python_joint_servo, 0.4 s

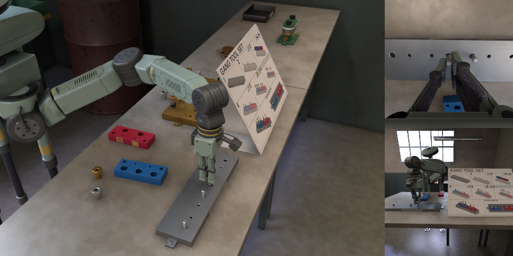R joints -49 110 89 78 71 95 -31, 801 78 59, 0 0 -100, 2 -100 0, 8. Torso joints 569. Base. Camera 1107 -669 767, -35 75 -56, 91 42 -1
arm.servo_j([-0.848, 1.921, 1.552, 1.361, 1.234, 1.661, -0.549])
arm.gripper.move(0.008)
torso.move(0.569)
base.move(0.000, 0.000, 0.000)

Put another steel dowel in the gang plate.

arm.servo_j([-0.849, 1.911, 1.559, 1.366, 1.240, 1.652, -0.551])
arm.gripper.move(0.000)
